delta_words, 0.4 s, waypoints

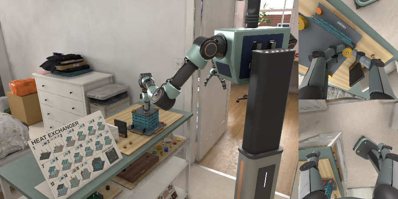R 492 532 1763, 1 100 0, 79 -1 -61, 126, tips 0 -80 143, 12 78 144, -12 79 144. L -33 605 1440, 0 100 1, -6 1 -100, 14, tips 0 16 144, 12 -16 145, -12 -14 145. Base. Camera 759, -1 33 94, 100 3 0

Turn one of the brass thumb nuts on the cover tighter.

R right 0 tipaway 1t500501500i500500500m500499500 L down 2 cw 45 close 14t500480491i500515494m500514494 B501500500
